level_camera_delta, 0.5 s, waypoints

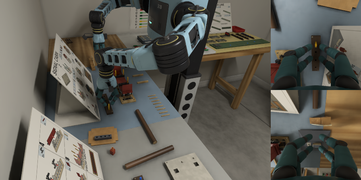R -204 488 1072, 1 100 0, -37 0 93, 15, tips 19 -16 131, 19 16 131, -19 15 131, -19 -16 131. L -105 537 666, 1 100 -4, -94 -1 -34, 16, tips 19 16 131, 19 -16 131, -19 -16 131, -19 16 131. Base. Camera 588, 3 58 82, 100 -4 0

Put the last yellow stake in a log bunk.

R500500500500500500501i500500500m500500500r500500500 L500509500499500500490t500494500i500505500m500505500r500495500 B500500500
